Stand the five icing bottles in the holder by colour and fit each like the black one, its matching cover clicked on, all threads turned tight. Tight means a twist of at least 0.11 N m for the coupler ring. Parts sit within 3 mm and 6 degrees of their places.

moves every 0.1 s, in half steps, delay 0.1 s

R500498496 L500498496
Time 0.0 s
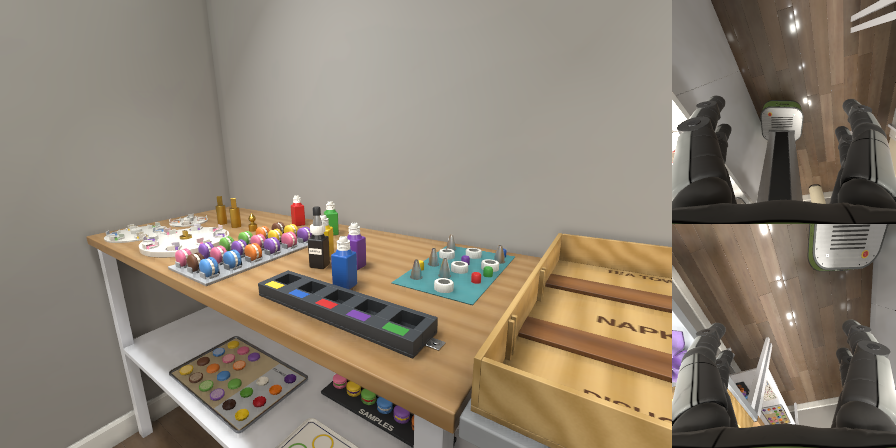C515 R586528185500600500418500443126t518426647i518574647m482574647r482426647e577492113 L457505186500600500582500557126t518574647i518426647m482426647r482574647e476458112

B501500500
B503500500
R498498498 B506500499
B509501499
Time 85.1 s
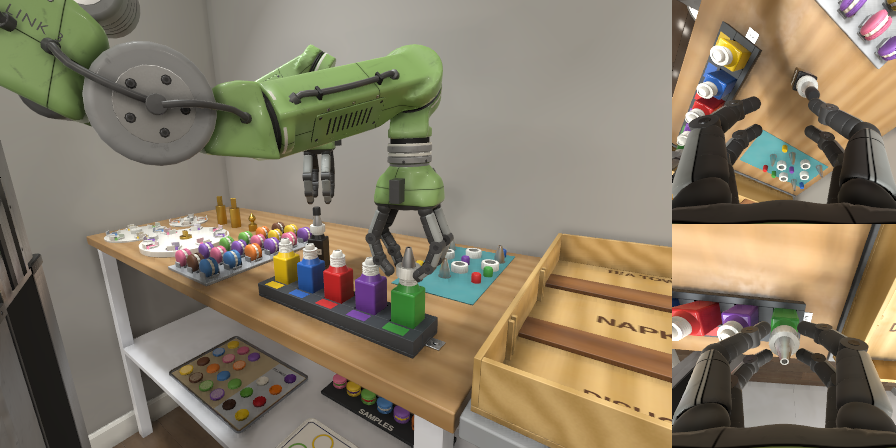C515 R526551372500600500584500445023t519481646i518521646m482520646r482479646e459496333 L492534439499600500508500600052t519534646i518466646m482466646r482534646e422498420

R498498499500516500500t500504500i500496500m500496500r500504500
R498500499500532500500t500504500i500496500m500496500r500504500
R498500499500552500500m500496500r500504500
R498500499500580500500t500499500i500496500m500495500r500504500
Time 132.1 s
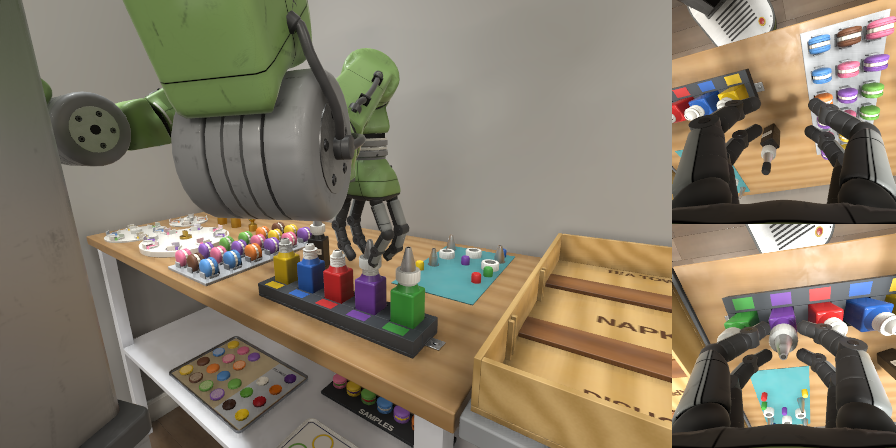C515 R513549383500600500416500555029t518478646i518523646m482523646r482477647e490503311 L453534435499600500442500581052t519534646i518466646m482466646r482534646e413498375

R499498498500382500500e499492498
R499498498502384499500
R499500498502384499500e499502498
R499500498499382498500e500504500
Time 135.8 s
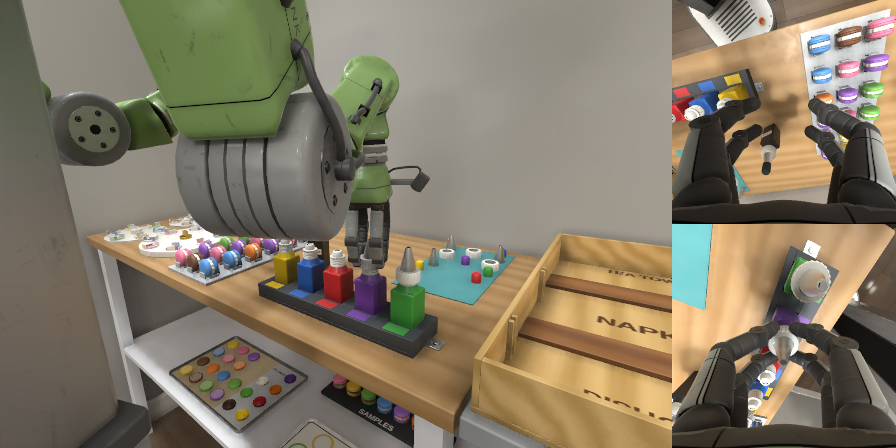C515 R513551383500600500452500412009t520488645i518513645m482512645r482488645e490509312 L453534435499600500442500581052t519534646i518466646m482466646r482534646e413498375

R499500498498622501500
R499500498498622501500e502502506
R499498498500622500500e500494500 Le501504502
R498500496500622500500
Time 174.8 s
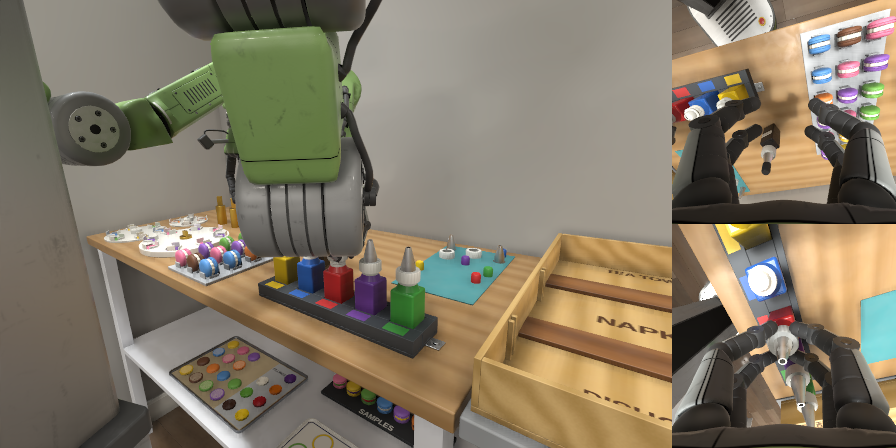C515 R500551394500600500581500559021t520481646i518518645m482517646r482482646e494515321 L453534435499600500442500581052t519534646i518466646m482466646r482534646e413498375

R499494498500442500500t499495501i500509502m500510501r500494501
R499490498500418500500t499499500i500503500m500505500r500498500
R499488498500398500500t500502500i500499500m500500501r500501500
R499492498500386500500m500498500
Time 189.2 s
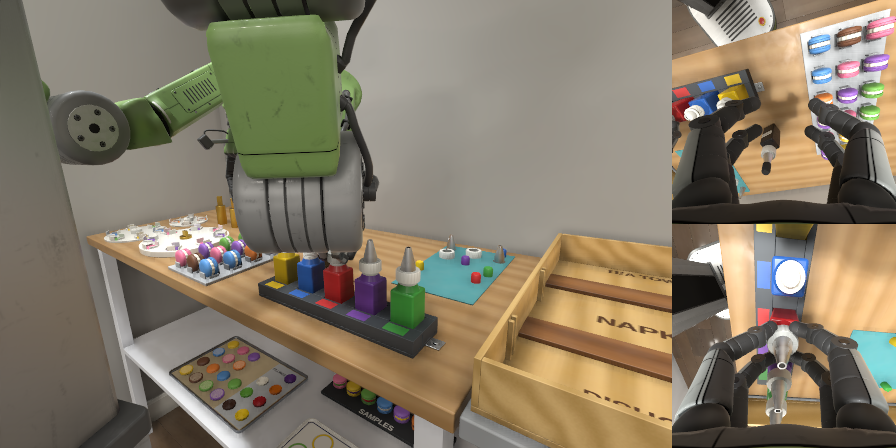C515 R500553394500600500571500571011t519486646i518514646m482510645r482488645e494516321 L453534435499600500442500581052t519534646i518466646m482466646r482534646e412497375

Ri501470483m501476487r501527486
Rt498518491i501473486m501479489r501523488
Rt498514494i501478490m502485493r501518492
Rt499511496i501483493m501488495r501514494
R499496498t500504499i500494498m500496499r500505499
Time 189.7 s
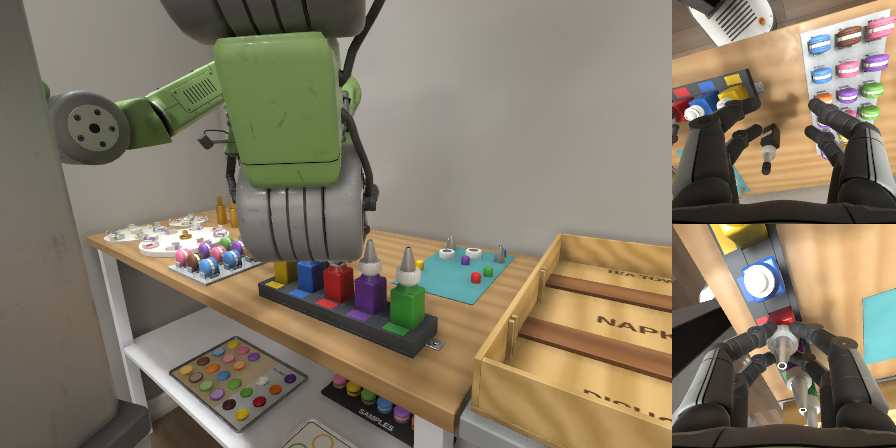C515 R500553394500600500584500554012t519485646i518514646m482510645r482488645e494516321 L453534435499600500442500581052t519534646i518466646m482466646r482534646e412497375

R499494498t500500499i500500499m500500499r500499500
R499496498500498500500t500499500i500501500m500501500
R499496498500494500500t500499499i500501499m500501499r500499499
R498498496500480500500t500498500i500501500m500501500r500498500
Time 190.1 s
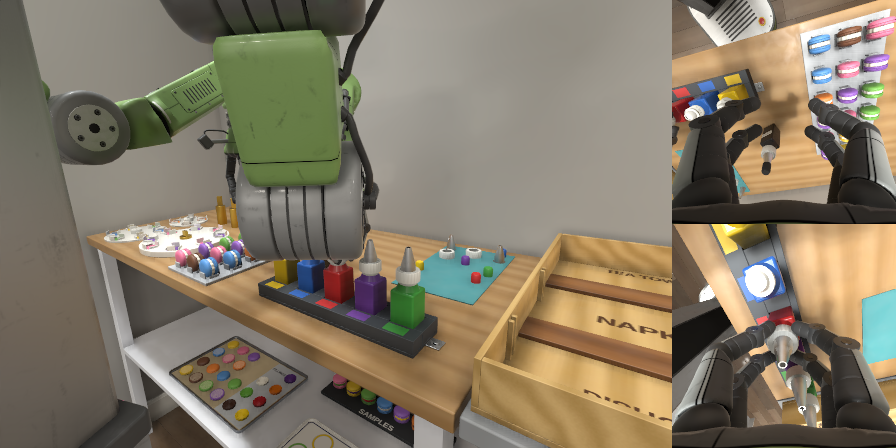C515 R500552394500600500583500556017t520483646i518516646m482512646r482486646e494516322 L453534435499600500442500581052t519534646i518466646m482466646r482534646e412497375

R498498496502464499500t499494500i500505500m500507500r500494500
R499494498502440499500t499493500i500506500m500511500r500492500
R497488499500420500500t499493500i500507500m500510500r500492500
R499490498499402498500t499499500i500503500m500505500r500496500
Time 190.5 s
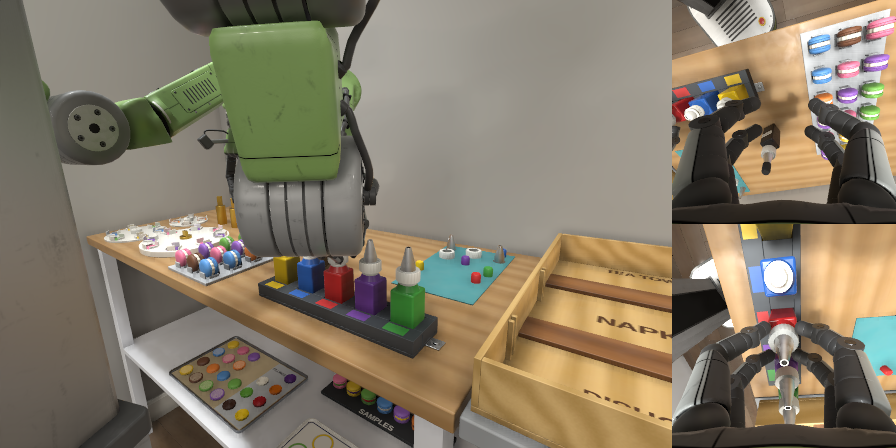C515 R500551394500600501555500583029t519476646i518522646m482521646r482479646e494514321 L453534435499600500442500581052t519534646i518466646m482466646r482534646e412497375

R499492498500390500500m500501501r500499501
R499496498500386500500m500500501
R499498498500386500500i500499500
R499498498500384500500
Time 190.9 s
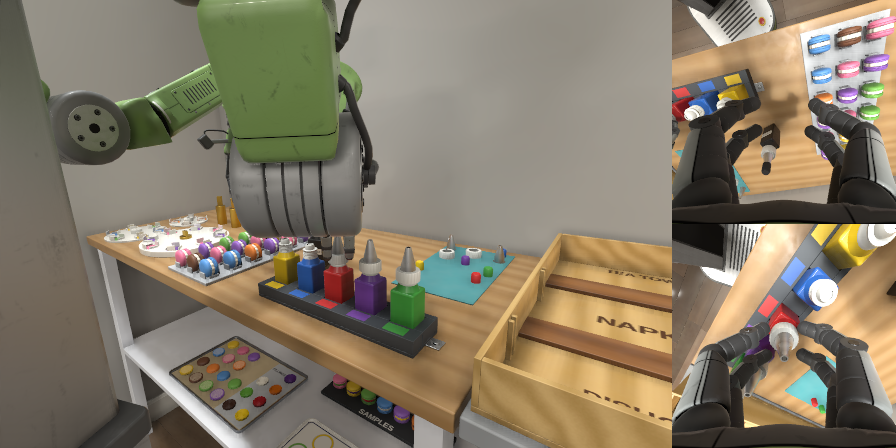C515 R500550394500600500480500598029t518477646i518523646m482523647r482477647e494510320 L453534435499600500442500581052t519534646i518466646m482466646r482534646e412497375

R499498498500384500500
R499502498502384499500
R497506497502386499500
R498508496500386500500
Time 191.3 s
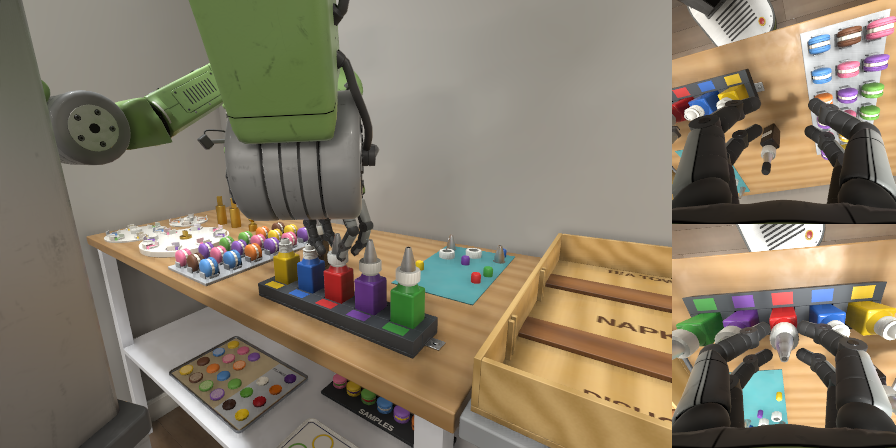C515 R500551394500600500414500552029t518477646i518522646m482523647r482478647e494506319 L453534435499600500442500581052t519534646i518466646m482466646r482534646e412497375

R499508498500392500500
R499506498500430500500
hold
R499500498502496499500
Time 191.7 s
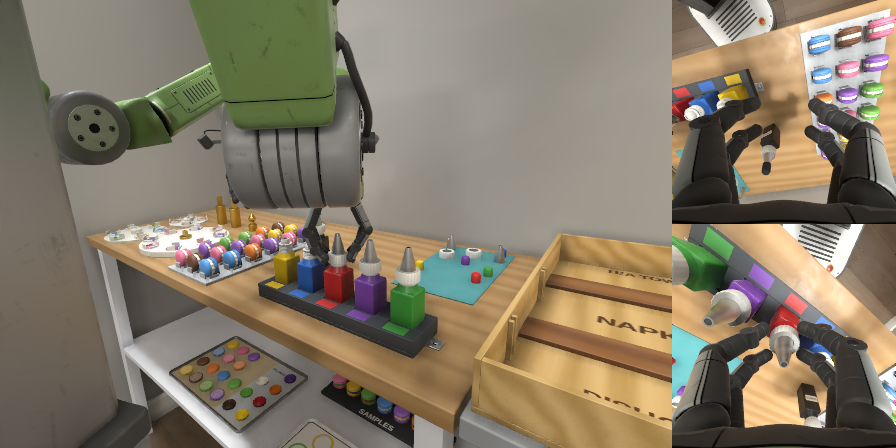C515 R500552394499600499400499503029t518477646i518522646m482523647r482478647e494505319 L453534435499600500442500581052t519534646i518466646m482466646r482534646e412497375

Re498478496
R499498498500500500500
hold
R499498498
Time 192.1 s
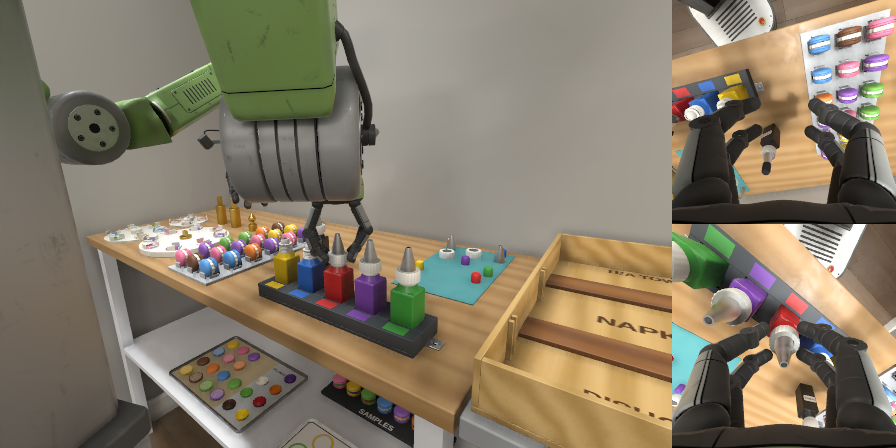C515 R500552394499600500400499502029t518477646i518522646m482523647r482478647e494503318 L453534435499600500442500581052t519534646i518466646m482466646r482534646e412497375

Rt500501501i500498501m500497500r500503500
R499502498500502500500t500504501i500496501m500495500r500506500
R499502498500504500500i500495500m500494500
R498502496500508500500t500505500i500494500m500494500r500506500
R498500496502514499500t500506500i500494500m500494500r500506500e500494496 Le500502500
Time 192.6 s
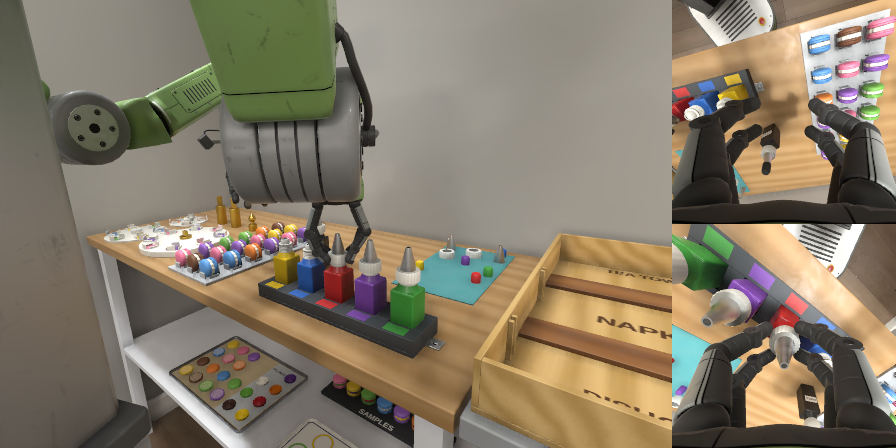C515 R500553394499600500400499505020t518482647i518518647m482517647r482483647e494504318 L453534435499600500442500581052t519534646i518466646m482466646r482534646e412497375

R499500498502530499500t500506500i500494500m500497500r500506500
R499500498500550500500t500506500i500497500m500500499r500500499
R499500498500572500500t500508497i500487495m500486495r500513495
R499500498500584500500t500515492i500476488m500474488r500523488
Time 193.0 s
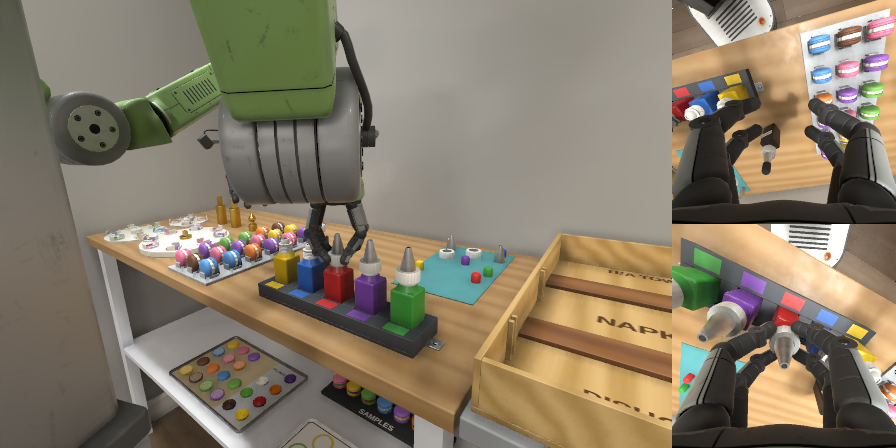C515 R500553394500600500407500538014t518486648i518515647m482517647r482485647e494504318 L453534435500600500442500581052t519534646i518466646m482466646r482534646e413498375

R499500498500578500500t500517491i500474486m500472487r500526487
R499498498500562500500t500518491i500473486m500472486r500527486
R499498498500544500500t499516492i500476488m500475487r500524488
R499498498500530500500t499513493i500479490m500478489r500522489
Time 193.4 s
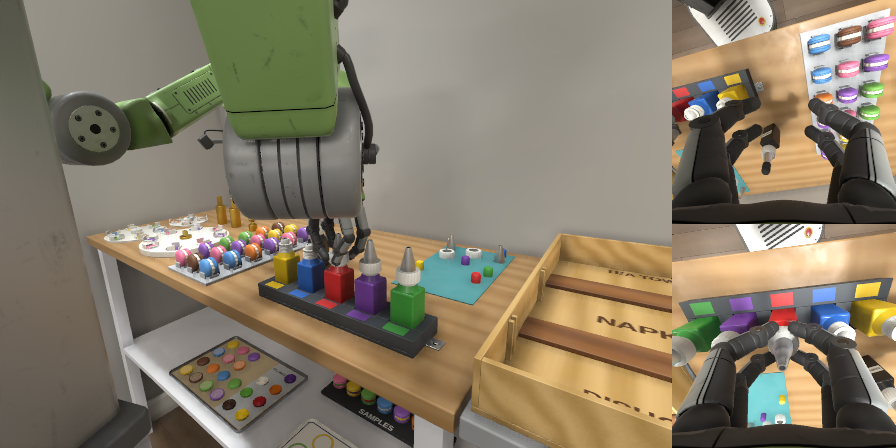C515 R500553394500600500434500575008t519488646i518512646m482513646r482487646e494507319 L453534435499600500442500581052t519534646i518466646m482466646r482534646e413498375

R498498496500524500500t499513494
R498498496500522500500t499514493i500478489m500477488r500524488
R499498498500522500500t499516492i500475487m500474486r500527486
R499498498500522500500t499518491i500472485m500471484r500530484
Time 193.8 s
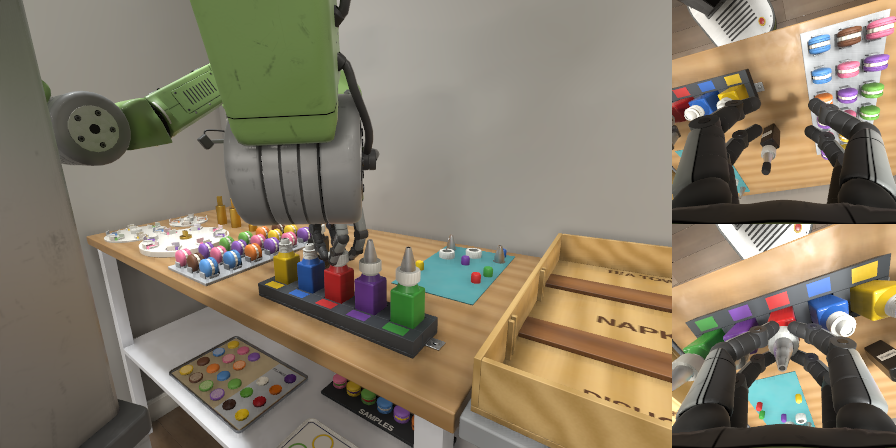C515 R500553394500600500447500585008t520488645i518512646m482513646r482487646e494508319 L453534435499600500442500581052t519534646i518466646m482466646r482534646e412498375

R499498498500524500500t499519490i500471484m500470483r500531483
R499498498500524500500
R499498498500524500500
R499498498500522500500
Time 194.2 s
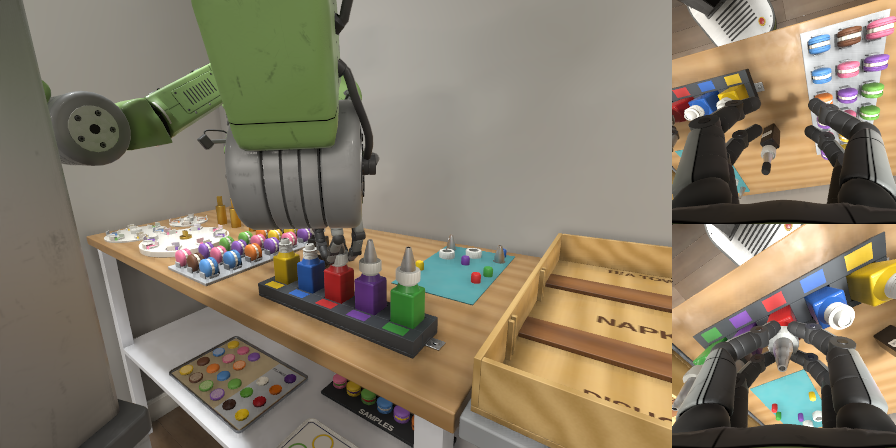C515 R500553394500600500462500592006t520489645i518512646m482513646r482487646e494509319 L453534435499600500442500581052t519534646i518466646m482466646r482534646e412498375

R499498498500522500500
R499498498500522500500
R499498498500518500500
R499498498500514500500
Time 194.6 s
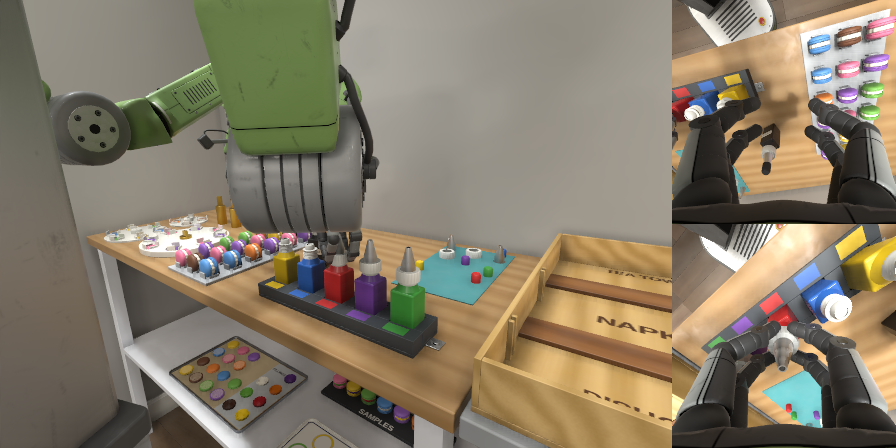C515 R500553394500600500475500597006t520490645i518512646m482513646r482487646e494510319 L453534435499600500442500581052t519534646i518466646m482466646r482534646e412498375

R499498498500510500500
R499498498500508500500
R499498498500500500500
hold
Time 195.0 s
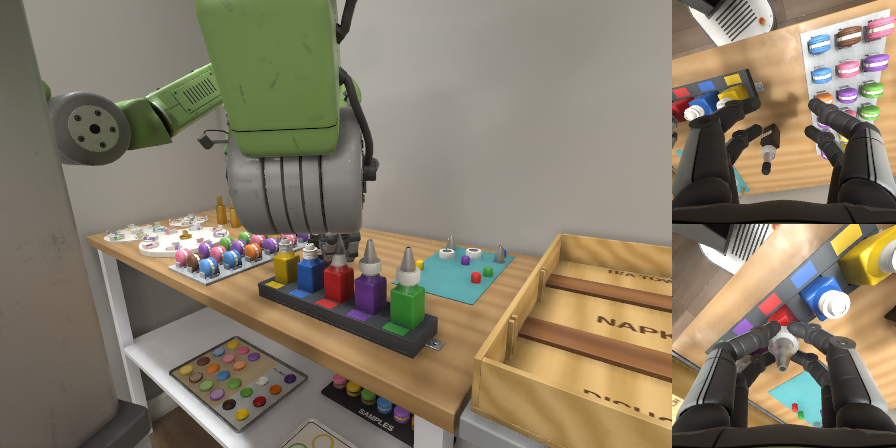C515 R500553394500600500478500597006t520490645i518511646m482513646r482487646e494510319 L453534435499600500442500581052t519534646i518466646m482466646r482534646e412498375

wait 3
Rt499513493m500474487
Rt500490499i500482491m500505499r500520491
Rt500492498
Rt499493497m500505499
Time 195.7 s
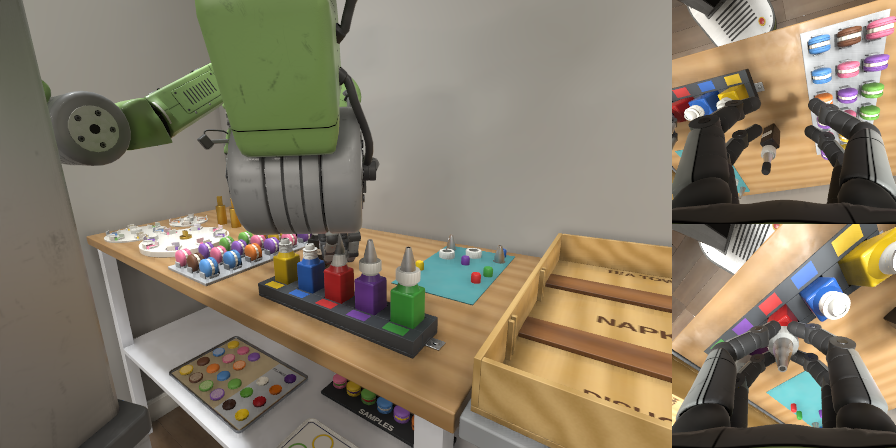C515 R500553394500600500477500597009t520486644i518511646m482515646r482487646e494510319 L453534435499600500442500581052t519534646i518466646m482466646r482534646e412498375

Rt499490498m500505498
Rt500496501m500507499
Rt500499503i500488495m500507501r500512495
hold
